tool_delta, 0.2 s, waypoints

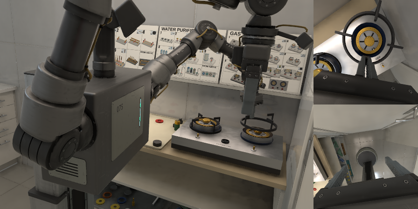R 206 152 541, 0 100 0, -34 0 -94, 110. L 488 415 1215, 16 98 7, 35 1 -94, 6. Base. Camera 631, 2 30 95, 100 -5 0

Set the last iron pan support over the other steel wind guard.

R501500500 L495502525500501500494 B500500500
